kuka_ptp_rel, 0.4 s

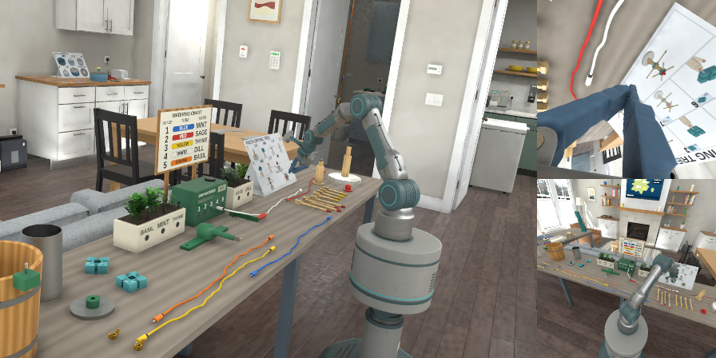R joints 29 34 94 2 18 48, 662 -349 128, 49 -26 -83, 87 26 43, 0. Torso joints 57. Base. Camera -354 2008 743, 42 -87 -25, -88 -46 11

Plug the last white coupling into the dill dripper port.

PTP_REL {A1 0.97, A2 2.13, A3 -3.43, A4 0.21, A5 4.63, A6 0.09}
GRIP(24.0)
